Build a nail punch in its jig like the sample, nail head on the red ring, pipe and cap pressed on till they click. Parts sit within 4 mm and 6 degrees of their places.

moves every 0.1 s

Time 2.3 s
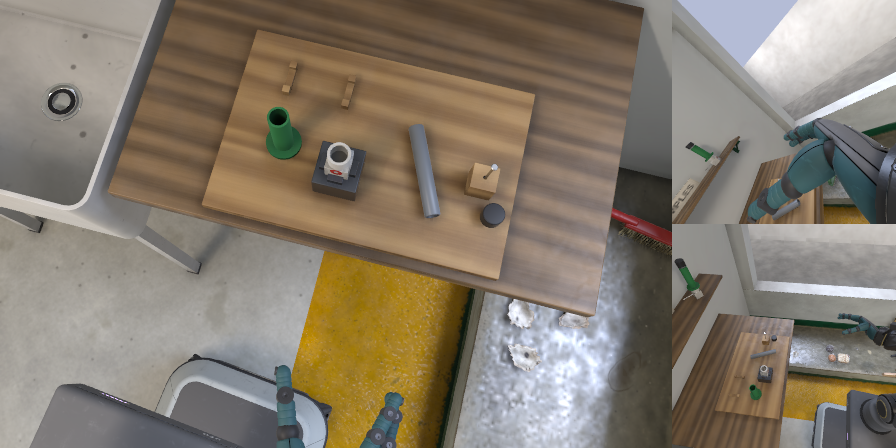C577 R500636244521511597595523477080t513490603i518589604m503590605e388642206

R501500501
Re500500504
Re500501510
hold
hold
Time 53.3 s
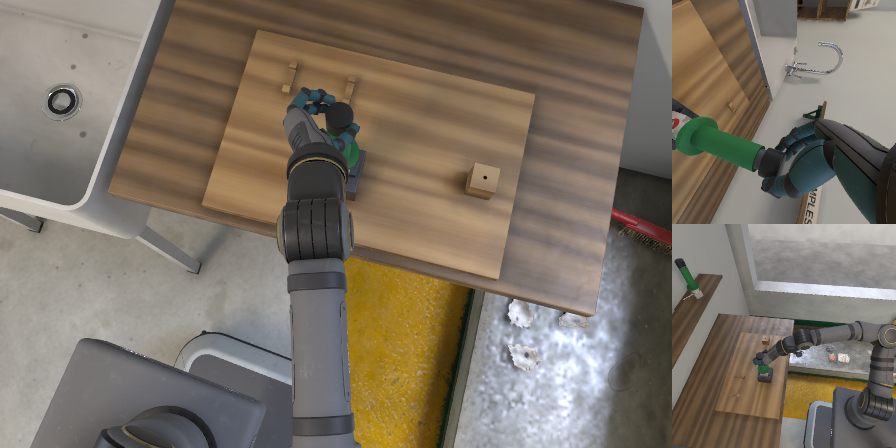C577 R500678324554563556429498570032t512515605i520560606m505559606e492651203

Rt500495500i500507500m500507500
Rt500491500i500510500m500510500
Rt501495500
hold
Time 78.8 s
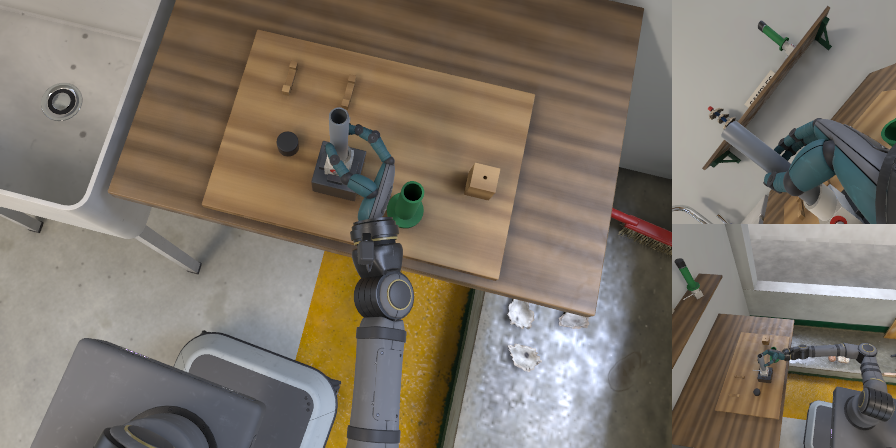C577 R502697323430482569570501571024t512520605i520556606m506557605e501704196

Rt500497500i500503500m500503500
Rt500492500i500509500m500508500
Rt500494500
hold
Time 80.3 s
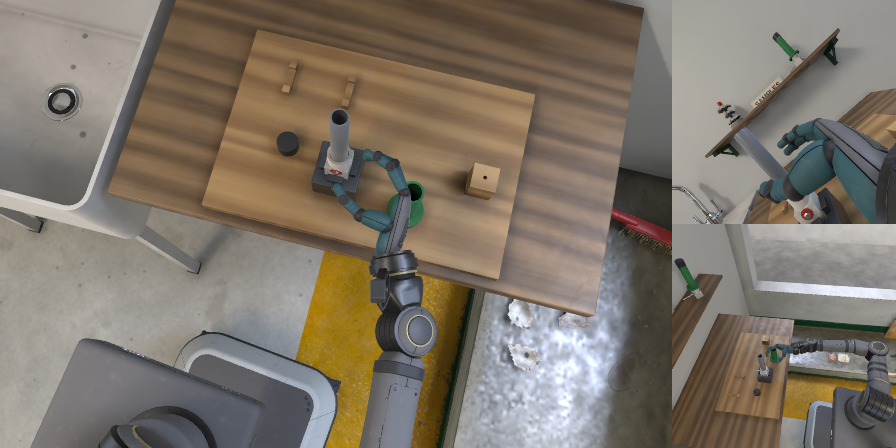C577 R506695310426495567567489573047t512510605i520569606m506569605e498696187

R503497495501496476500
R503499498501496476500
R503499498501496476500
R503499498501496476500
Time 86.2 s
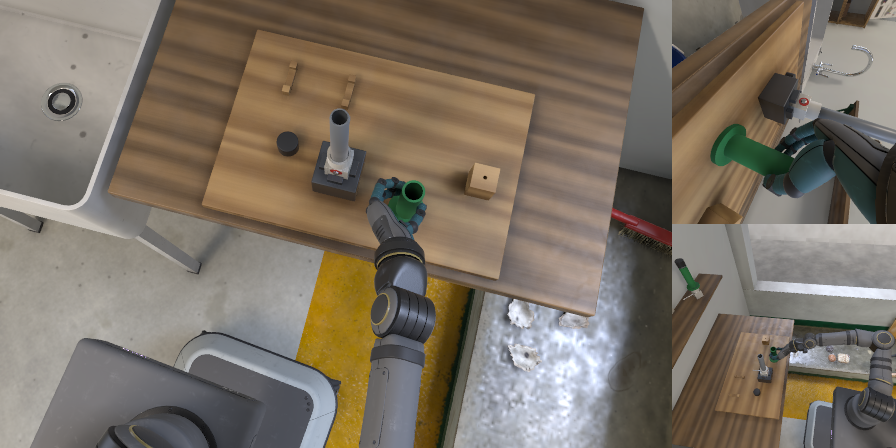C577 R527718309557556560427500569028t512518604i520559605m506559605e499676191

Rt501515497i499493498m499494498
Rt501513497
hold
hold
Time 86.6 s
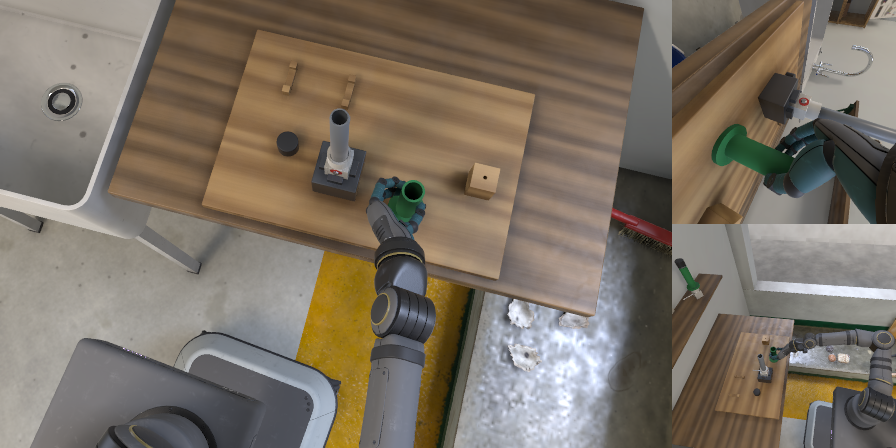C577 R527718309557556560427500569027t512519604i520559605m505559605e499676191

R500491500
R499481501
R497467501
R493457503
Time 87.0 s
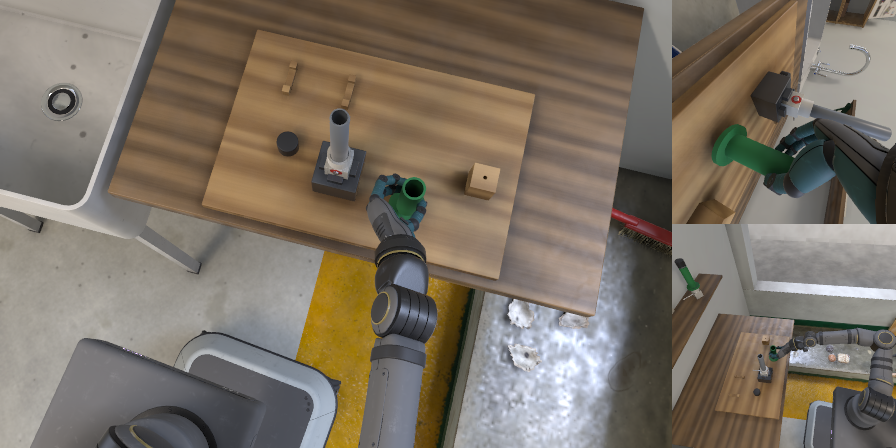C577 R526713309557556560427500569027t512519604i520559605m505559605e498673190

R490447504
R487440505
R486437506
R485435508
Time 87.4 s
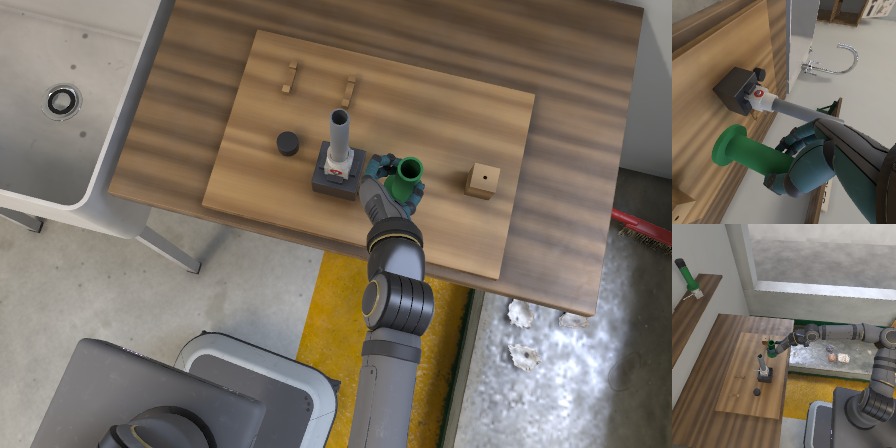C577 R523694310557556560427500569027t512519604i520559605m505559605e494663191

R485435512
R485435514
R485436516
R485437517500501500500
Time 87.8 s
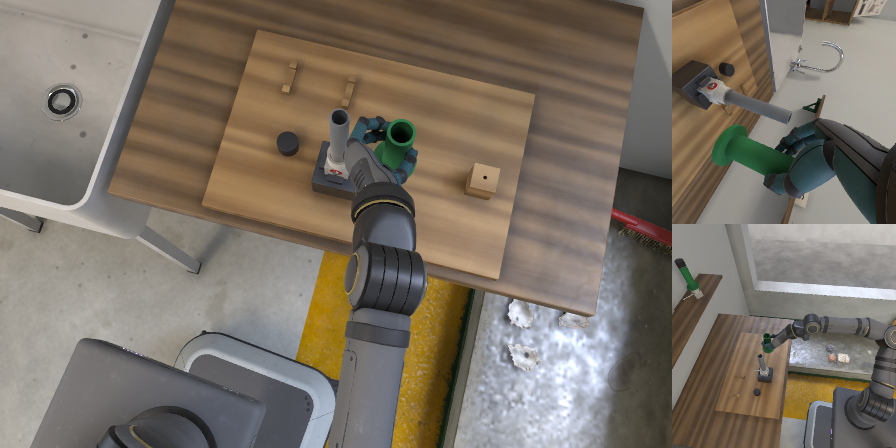C577 R518672314557556560427500569027t512519604i520559605m505559605e491654195

R483438518
R480444518t500513497
R471466516
R464492513
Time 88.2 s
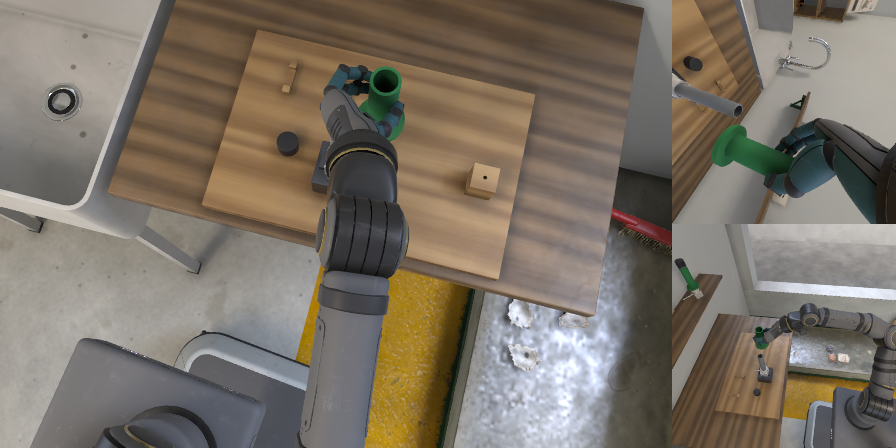C577 R511653320558556559428500569027t512519604i520559605m505559605e487645203

R465510509501501500500
R473515506
R485511503
hold
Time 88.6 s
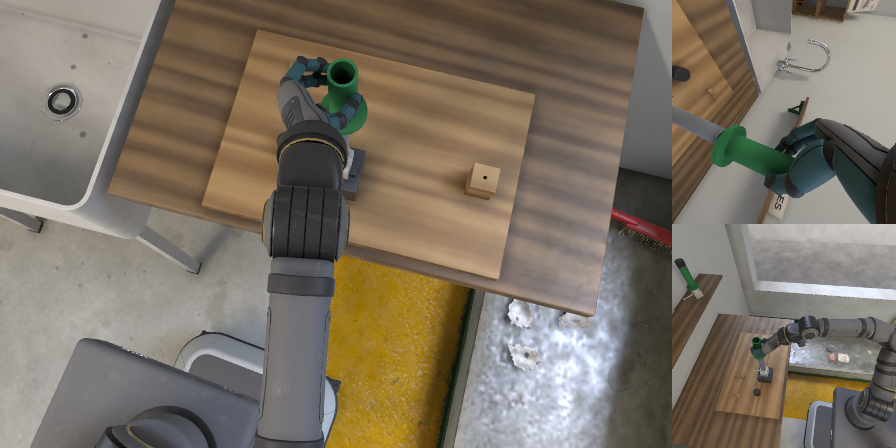C577 R501656323558556559429500570027t512519604i520559605m505559605e483641202

hold
hold
hold
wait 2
R500504501499500501500
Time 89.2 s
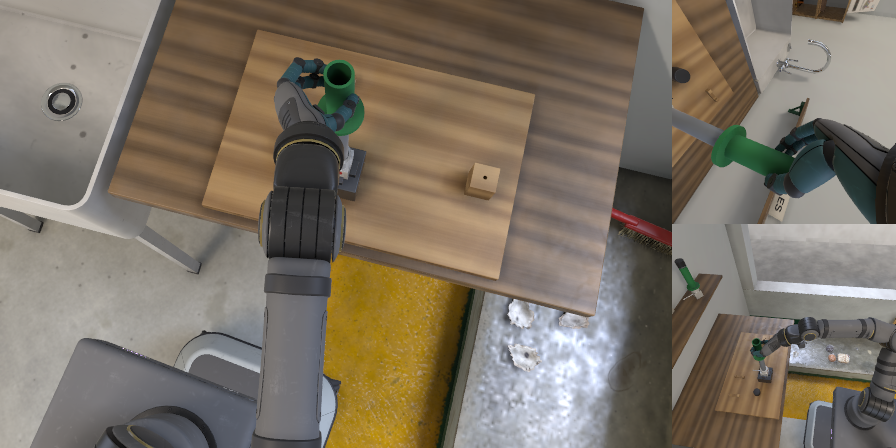C577 R500657323558556559429500570027t512519604i520559605m505559605e482641202

R500508501498500502500
R500512501
R501515500
R501521500500500501500
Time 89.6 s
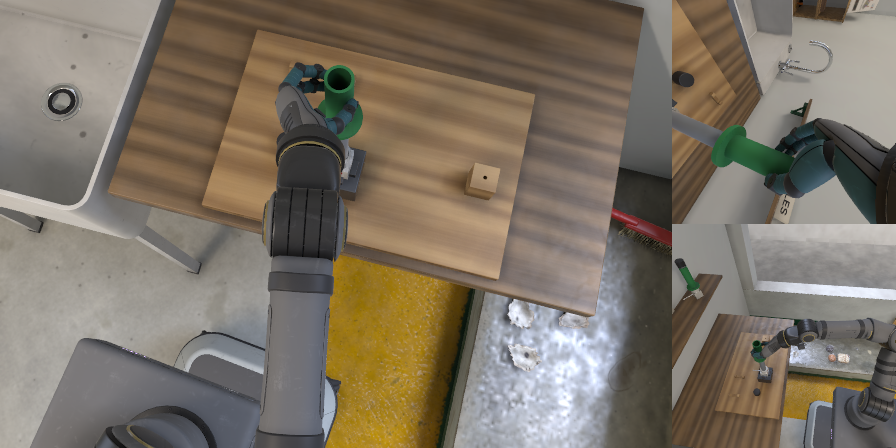C577 R500661323557558558429500570027t512519604i520559605m505559605e483641202

R500528500
R500537500
R500543500
R500548500
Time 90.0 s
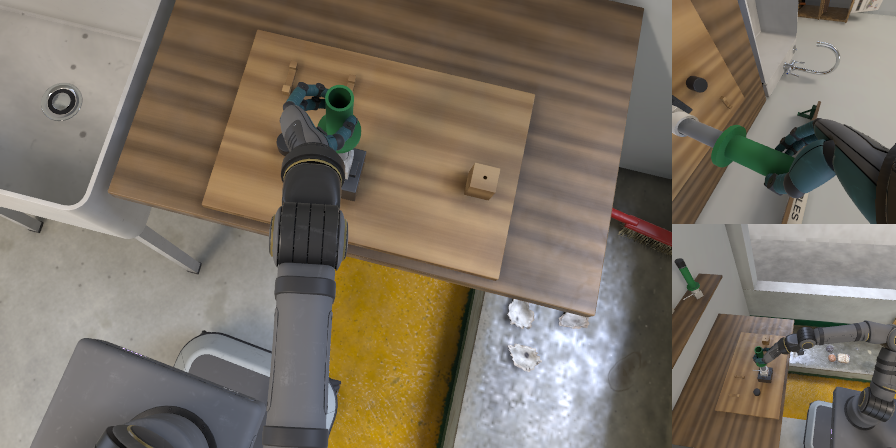C577 R500674323557558558429499570027t512519604i520559605m505559605e484642201

R500547500
R500542500
R500535500t500510498i500494499m500495499
R500526500t500503500i500498500m500498500
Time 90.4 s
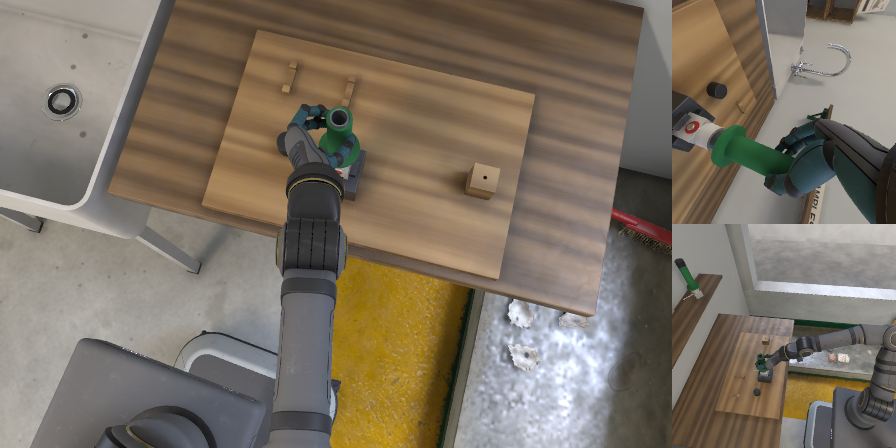C577 R500688323557558558429499570027t511519604i520559605m505559605e484643202

R500518500t500499500i500501500m500501500
R500510500t500499500i500502500m500501500
Rt500499500i500502500m500502500
Rt500498500i500503500m500503500
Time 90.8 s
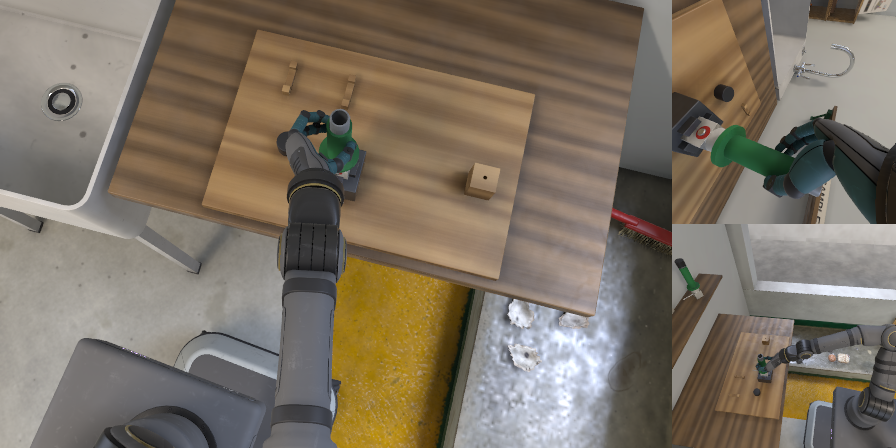C577 R500691323557558559429499570031t511517604i520561605m505561605e485642203

Rt500495500i500506500m500506500
Rt501492500i500508500m500508500
hold
Rt501496500
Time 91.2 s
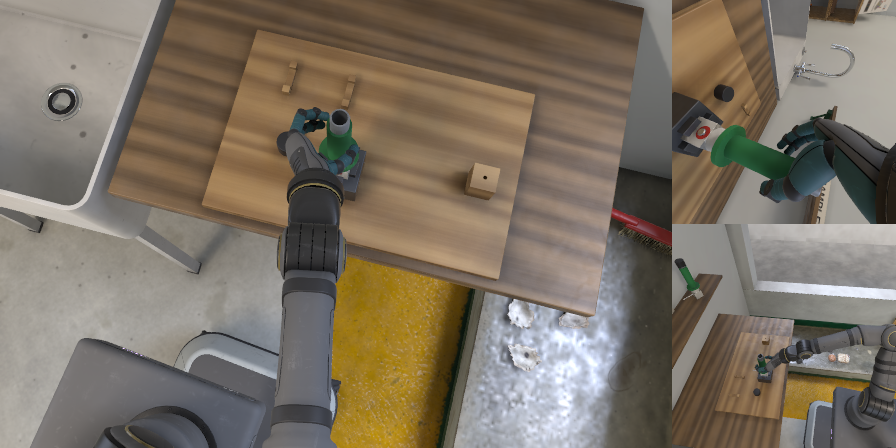C577 R500691323557558558429499570046t512510605i520569605m505569605e485642203

hold
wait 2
R495495495
R488492489500499500500t500499500i500501500m500501500
R480500483500495500500
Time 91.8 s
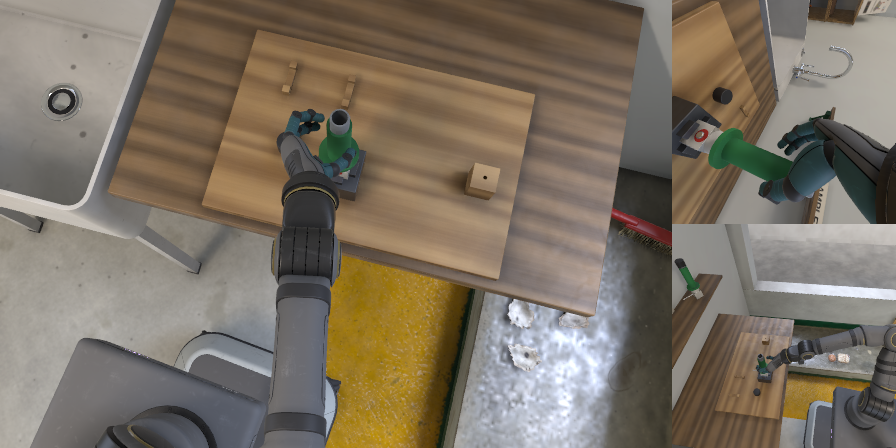C577 R498690321557558559428499570048t512509605i520569605m505570605e483642202

R473515484500490500500
R469532494501485499500i500501500
R466542506501482499500
R465546514501480499500
